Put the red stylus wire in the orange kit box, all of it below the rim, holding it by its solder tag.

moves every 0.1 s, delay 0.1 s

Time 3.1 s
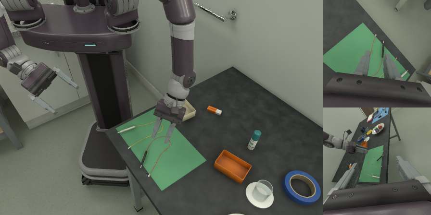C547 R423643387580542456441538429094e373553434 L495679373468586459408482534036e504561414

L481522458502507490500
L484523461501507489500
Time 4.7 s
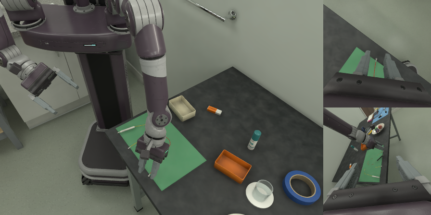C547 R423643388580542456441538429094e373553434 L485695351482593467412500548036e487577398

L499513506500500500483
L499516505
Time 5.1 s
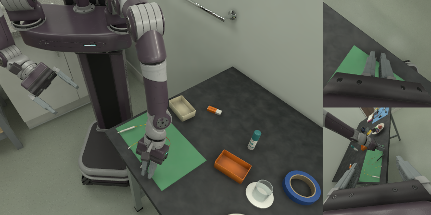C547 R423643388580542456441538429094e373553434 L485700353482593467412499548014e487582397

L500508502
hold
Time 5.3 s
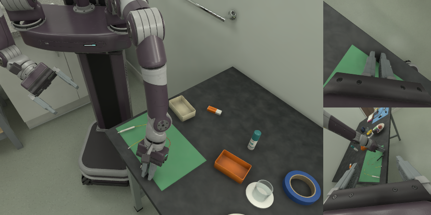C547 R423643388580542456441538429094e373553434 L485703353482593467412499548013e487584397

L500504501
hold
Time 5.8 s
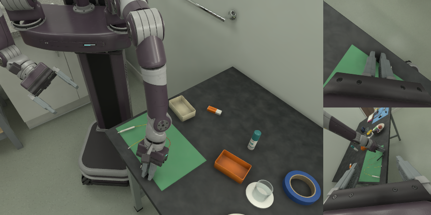C547 R422643388580542456441538429094e373553434 L485703353482593467412500548014e487585397

hold
L499501502
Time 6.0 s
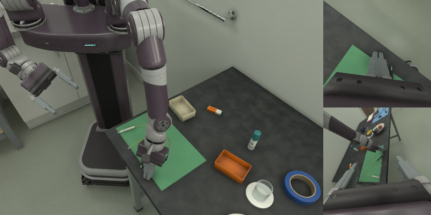C547 R423643388580542456441538429094e373553434 L485703353482593467412500548001e487584397

hold
hold
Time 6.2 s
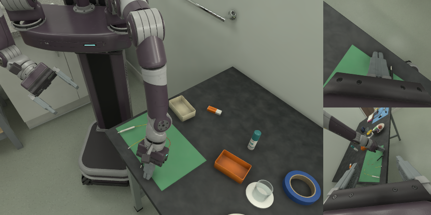C547 R423643388580542456441538429094e373553434 L485703353482593467412500548001e487584397

hold
L499489502
L499476502499500499500
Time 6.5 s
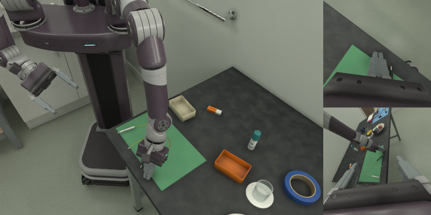C547 R423643388580542456441538429094e373553434 L485703353482593467412500548001e487584397

L498462502496499499500
L495454504494499500500
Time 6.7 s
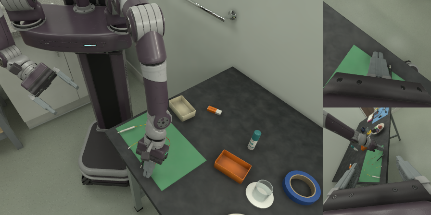C547 R423643387580542456441538429094e373553434 L485698353483592466412501548001e487580398

L494449505494500500500
L493448505494500499500
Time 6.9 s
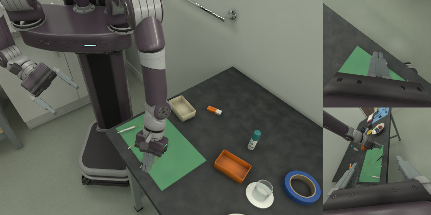C547 R423643387580542456441538429094e373553434 L485688353483591461412503547001e486571401

L492448505494499499500
L491448506494499500500
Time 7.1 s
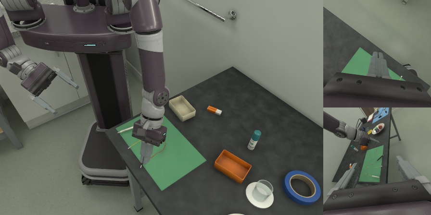C547 R423643388580542456441538429094e373553434 L484676354484589457412507546001e484561405

L490447507494500500500
L490447507494500499500
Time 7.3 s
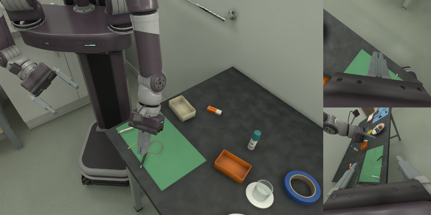C547 R423643388580542456441539429094e373553434 L482665355485587453411509545001e481551411

L491447506493500499500
L492447505493500500500
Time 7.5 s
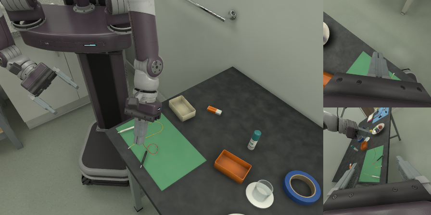C547 R423643388580542456441539429094e373553434 L480654356486584448411512544001e478543418

L493449505496500500500
L494450504497500500500
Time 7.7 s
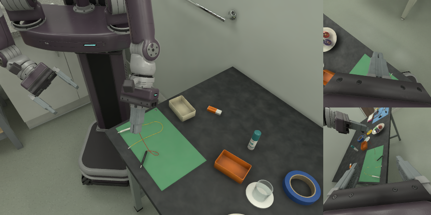C547 R423643388580542456441539429094e373553434 L479642357487581443411515543001e476535425

L495456503
L496462503
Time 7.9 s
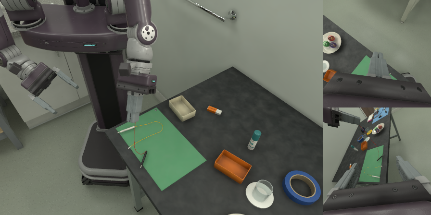C547 R423643388580542456441538429094e373553434 L478631358487580441411516542001e473529432

L498468502
L499471501
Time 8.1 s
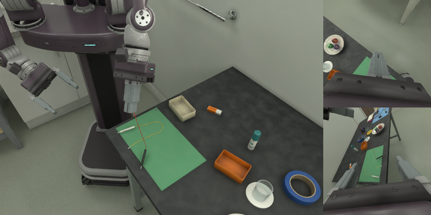C547 R423643388580542456441539429094e373553434 L477622358487580441411516542001e471524437

L500476501
L500480502
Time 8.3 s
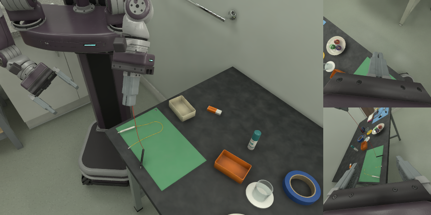C547 R423643388580542456441539429094e373553434 L477616358487580441411516542001e470522441

L499484501
L499488501
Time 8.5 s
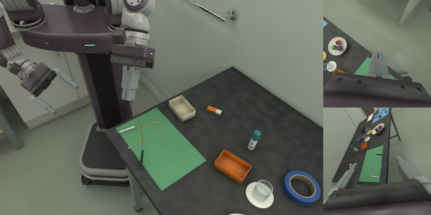C547 R423643388580542456441538429094e373553434 L477612358487580441411516542001e469521444

L499491501
L500491501
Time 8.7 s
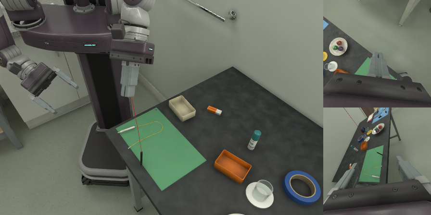C547 R423643388580542456441538429094e373553434 L477609358487580441411516543001e469520445

L504487502
L508483502500500499500
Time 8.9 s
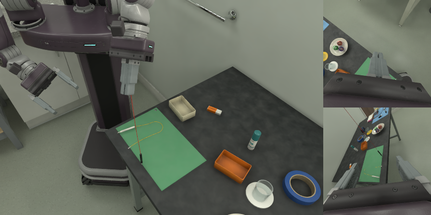C547 R423643388580542456441538429094e373553434 L477608358487580442411516543001e469520446

L510479502500499498500
L512477502500499498500
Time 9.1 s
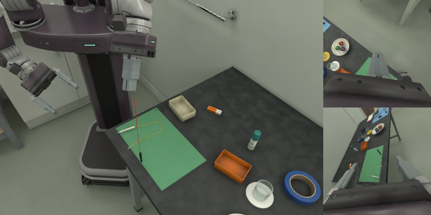C547 R423643388580542456441538429094e373553434 L479604358487580442411517543001e469519448

L517478503500499497500
L522479503500499496500
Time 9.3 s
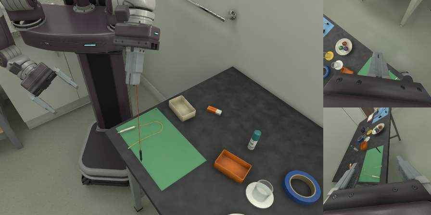C547 R423643388580542456441538429094e373553434 L481599358489580441411518542001e468518450

L527482503500499496500
L531486503501498495500
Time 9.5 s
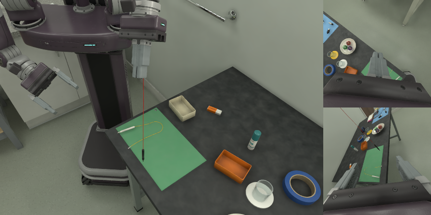C547 R423643388580542456441539429094e373553434 L486595359491581441411520541001e469518452

L536491504501498494500
L540494504500498494500
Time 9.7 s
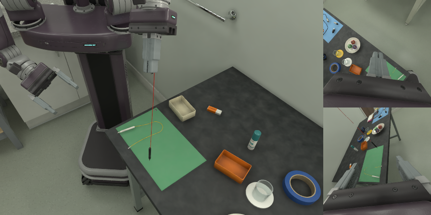C547 R423643388580542456441538429094e373553434 L493592359495581442411523540001e470518452

L543497504500498495500
L546499505500498494500
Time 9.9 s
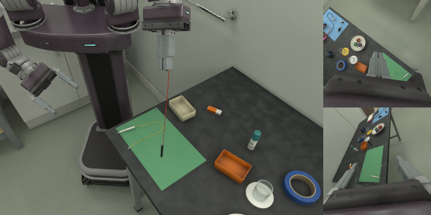C547 R423643388580542456441538429094e373553434 L502590360499581442412527539001e472519451

L546500505500498494500
L545499505500498494500
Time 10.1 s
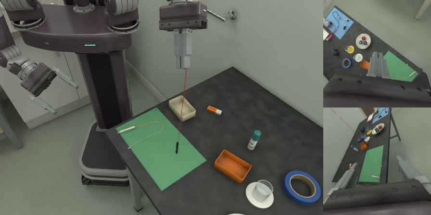C547 R423643388580542456441538429094e373553434 L513590361503582442413530538001e475520450

L544499505500498494500
L542500505500498494500
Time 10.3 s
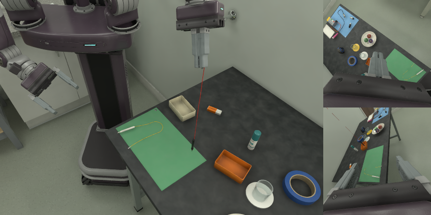C547 R423643388580542456441538429094e373553434 L523590362506581442413533537001e479521448

L537500504500498494500
L533499503500498494500
